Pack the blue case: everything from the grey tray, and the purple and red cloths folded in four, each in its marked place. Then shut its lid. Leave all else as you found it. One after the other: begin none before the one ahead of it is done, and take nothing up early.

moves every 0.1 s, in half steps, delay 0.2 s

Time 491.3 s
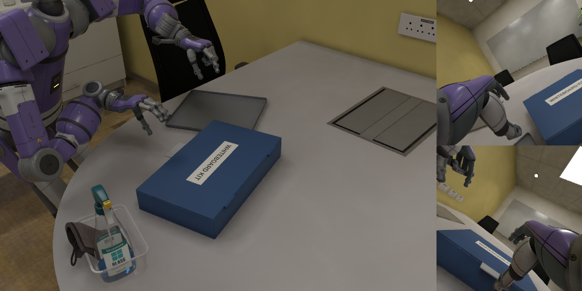C534 R445677541563571468564429469088t515495625i521598626m504599625r488599622e368681498 L484658588534586462427550547042t515492624i515414626m506456575r490460566e420625687

B445486501
B443485501
B445485501
B453487500
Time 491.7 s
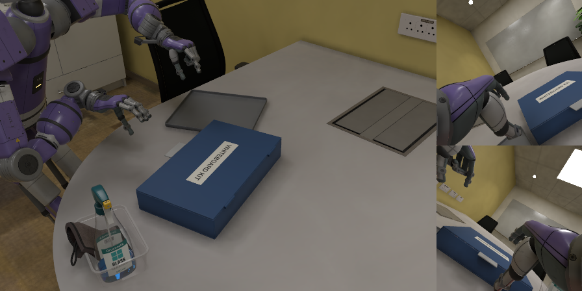C534 R427677543563571468564429469088t515495625i521598626m504599625r488599622e350681500 L466657589534586462427550547042t515492624i515414626m506456575r490460566e403625689

B466491500
B481495500
hold
hold
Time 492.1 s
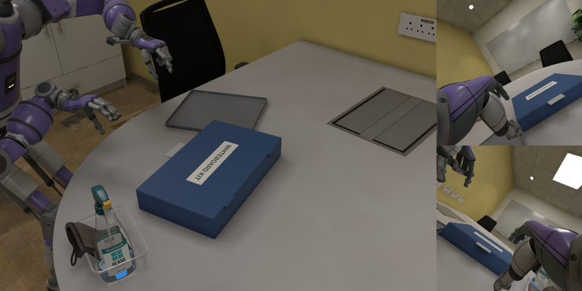C534 R405676544563570468563429469088t515495625i521598626m504599625r488599622e329681501 L444657590534586462427550547042t515492624i515414626m506456575r490460566e382625690

hold
hold
hold
hold
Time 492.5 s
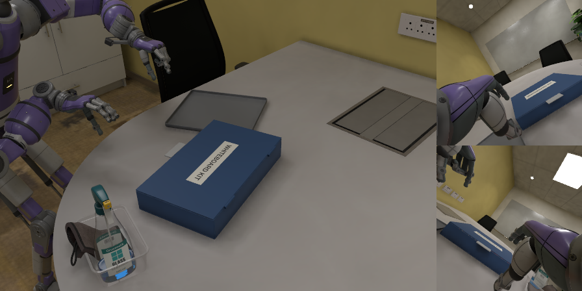C534 R405677544563571468564429469088t515495625i521598626m504599625r488599622e328681501 L445658590534586462427550547042t515492624i515414626m506456575r490460566e381625690

hold
hold
hold
hold
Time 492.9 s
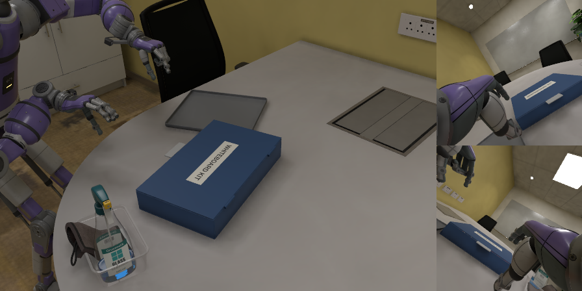C534 R405677544563571468564429469088t515495625i521598626m504599625r488599622e328681501 L444657590534586462427550547042t515492624i515414626m506456575r490460566e381625690

hold
hold
hold
hold
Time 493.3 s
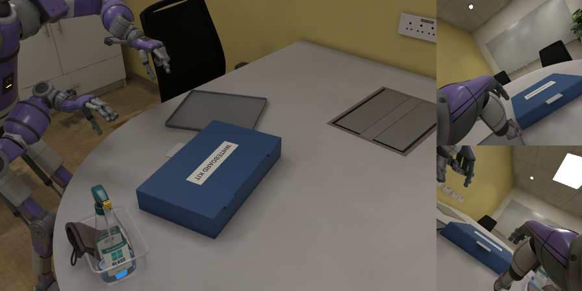C534 R405677544563571468564429469088t515495625i521598626m504599625r488599622e328681501 L444657590534586462427550547042t515492624i515414626m506456575r490460566e381625690

hold
hold
hold
hold
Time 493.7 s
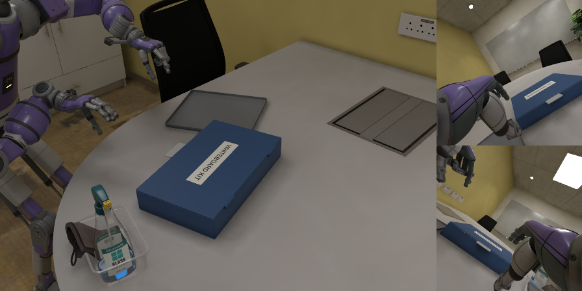C534 R405677544563571468564429469088t515495625i521598626m504599625r488599622e328681501 L444657590534586462427550547042t515492624i515414626m506456575r490460566e381625690

done
